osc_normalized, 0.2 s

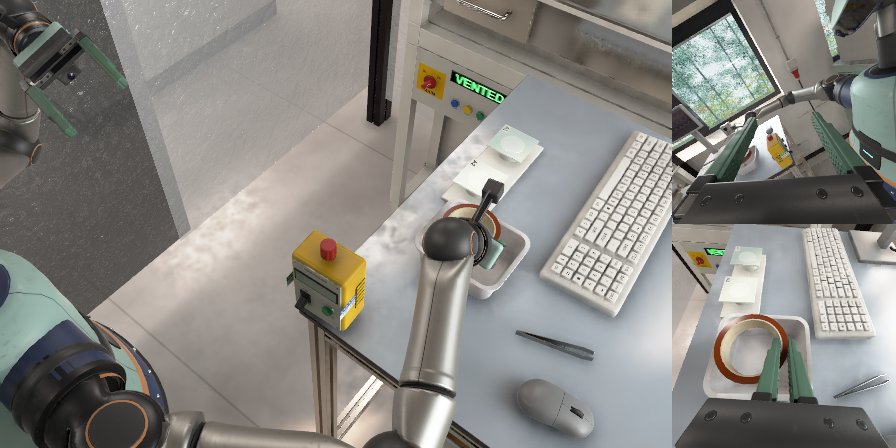R 639 -373 1087, 70 -3 -71, -4 -100 -1, 10. L 302 84 1353, -16 -98 -7, -91 17 -39, 80. Camera 23 -551 1888, 48 39 -79, 63 -77 0

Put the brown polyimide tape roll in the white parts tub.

[0.012, -0.004, -0.116, 0.000, 0.000, 0.000, 1.00, 0.000, 0.000, 0.000, 0.000, 0.000, 0.000, -1.00]
